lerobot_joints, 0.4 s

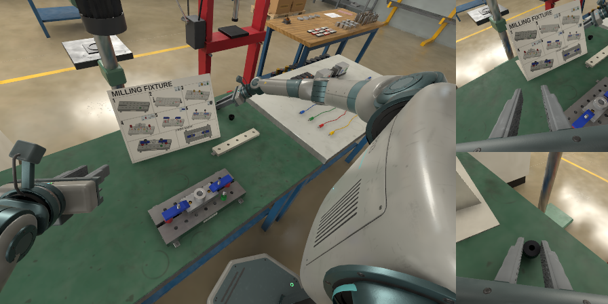R joints 37 55 -50 54 -61 31 -63, 735 -578 886, 72 28 -64, 36 -93 0, 31. L joints 58 60 -57 129 -112 52 15, 593 161 1187, 50 -61 -62, -77 -64 0, 35. Torso joints 875. Camera 220 255 1603, 29 -60 -75, -84 -54 10
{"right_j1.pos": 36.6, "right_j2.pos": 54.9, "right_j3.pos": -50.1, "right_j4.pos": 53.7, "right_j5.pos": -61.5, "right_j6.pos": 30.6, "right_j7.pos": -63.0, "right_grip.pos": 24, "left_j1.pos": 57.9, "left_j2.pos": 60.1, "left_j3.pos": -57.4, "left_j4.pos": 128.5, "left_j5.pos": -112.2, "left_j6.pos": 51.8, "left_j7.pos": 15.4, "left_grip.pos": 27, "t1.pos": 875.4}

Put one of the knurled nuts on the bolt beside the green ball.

{"right_j1.pos": 34.3, "right_j2.pos": 64.0, "right_j3.pos": -53.0, "right_j4.pos": 69.9, "right_j5.pos": -63.6, "right_j6.pos": 27.4, "right_j7.pos": -54.8, "right_grip.pos": 0, "left_j1.pos": 57.9, "left_j2.pos": 60.2, "left_j3.pos": -57.4, "left_j4.pos": 128.7, "left_j5.pos": -112.3, "left_j6.pos": 51.8, "left_j7.pos": 15.5, "left_grip.pos": 27, "t1.pos": 875.4}
